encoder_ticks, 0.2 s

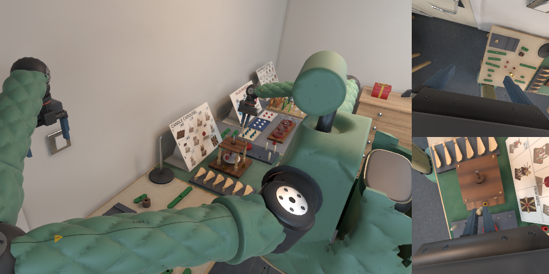R joints 51 95 -68 99 -66 73 87, 558 -707 239, 0 38 -93, 100 1 0, 12. L joints 109 59 -91 102 103 -103 45, 742 363 574, 0 0 -100, 0 -100 0, 110. Torso joints 771. Base. Camera -8 764 1051, 42 -75 -50, -85 -52 6
2633,3126,1277,3171,1293,2877,3039,12,3292,2714,1017,3214,3223,875,2565,110,771,0,0,2048

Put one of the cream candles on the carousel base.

2618,3116,1268,3163,1289,2853,3031,0,3292,2714,1017,3214,3223,875,2565,110,771,0,0,2048
